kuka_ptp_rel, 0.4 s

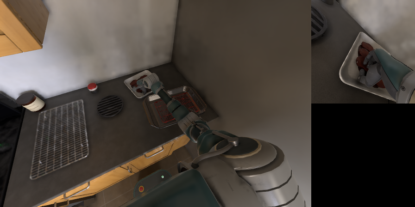R joints 30 19 -20 75 23 -59 5, 666 -176 914, 6 1 -100, 99 15 6, 8, tips 18 30 106, 18 63 106, 6 43 74, -10 41 66, -21 39 60. Torso joints 841. Base. Head -25 55. Camera 118 -34 1552, 52 -24 -82, -42 -91 0

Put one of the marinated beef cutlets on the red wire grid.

PTP_REL {A1 0.03, A2 0.03, A3 0.02, A4 -0.20, A5 0.09, A6 0.15, A7 -0.12}
GRIP(1.6)
SET_thumb({thumb_x 0.0, thumb_y 4.1, thumb_z 0.2})
SET_index({index_x 0.5, index_y -0.1, index_z 0.6})
